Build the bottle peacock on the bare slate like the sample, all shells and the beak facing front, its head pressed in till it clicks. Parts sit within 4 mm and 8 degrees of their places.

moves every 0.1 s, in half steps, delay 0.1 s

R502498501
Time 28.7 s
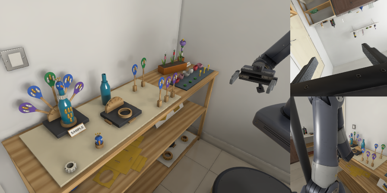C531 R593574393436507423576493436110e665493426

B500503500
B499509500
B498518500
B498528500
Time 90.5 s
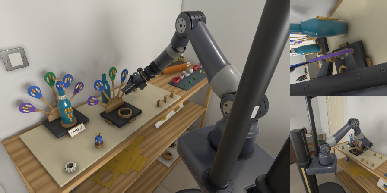C531 R472630473422558477542576550027e545531440

R533478506
R552460509502494501500
R565446512506488500500
R558444508512482499500
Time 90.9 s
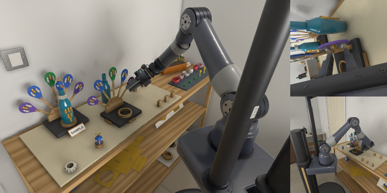C531 R482623476423558475539575553027e552526440

R544444501518474499500
R528444495523468500500
R519444493523468500500
R509444496520468499500
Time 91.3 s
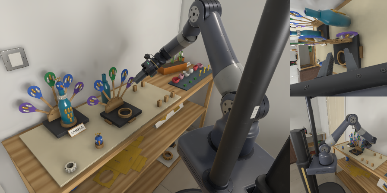C531 R488613475428562469528567569027e556520436

R500442500520468499500
R490444503523468500500
R483448505523468500500
R477452506521470501500
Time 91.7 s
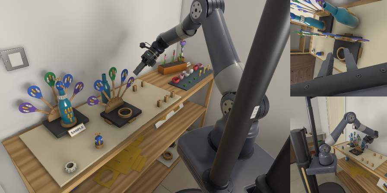C531 R487600476438569463507552585027e555516432

R471456510521470501500
R466460511521468501500
R462464512523468500500
R459470511523468500500
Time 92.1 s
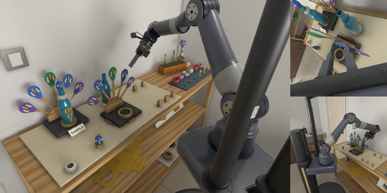C531 R480591479447575461486538591027e550519432

R457474511521470501500
R454478512520470499500
R451484511523470500500
R449490509523470500500
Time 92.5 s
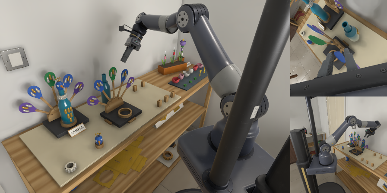C531 R469587482457582462465523591027e542526435

R448496507523468500500
R447506504523468500500
R450514499521468501500
R453524496521470501500
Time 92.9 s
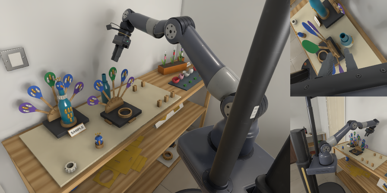C531 R458588483466588467444509582027e532539437

R457534493521472501500
R466540488515480500500
R476542486508488500500
R487530489
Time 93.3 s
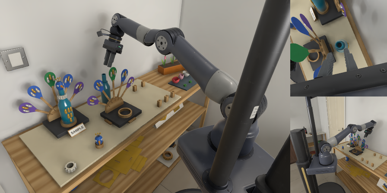C531 R450595482471591471432501573027e526546437

R497510495
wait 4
R504498499
hold
hold
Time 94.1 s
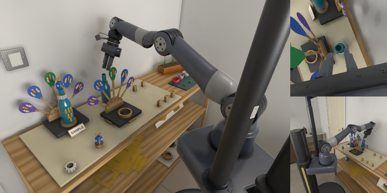C531 R449598481471591471431501573027e525547436

R501512496501500502516
R496530493
R491548488500500500500
R486558485
R486550485
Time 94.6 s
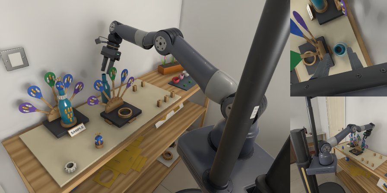C531 R448604480470591472431500573043e524547435

R491534488
R498516492
hold
hold
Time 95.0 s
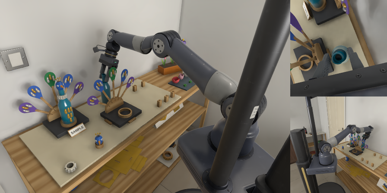C531 R445613477471591471431501573043e522548435

hold
R502498499500500500474
hold
hold
